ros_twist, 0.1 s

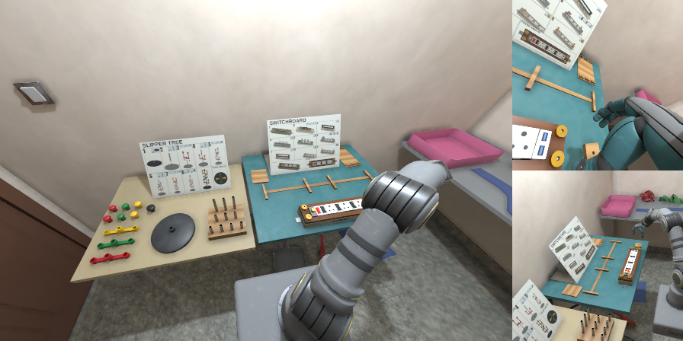R 366 -455 165, 0 0 -100, 84 -55 0, 60, tips 12 3 104, 20 76 105, 6 76 105. Base. Head -10 44. Camera 20 143 695, 71 -12 -69, -17 -98 0

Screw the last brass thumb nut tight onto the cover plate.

finished: true
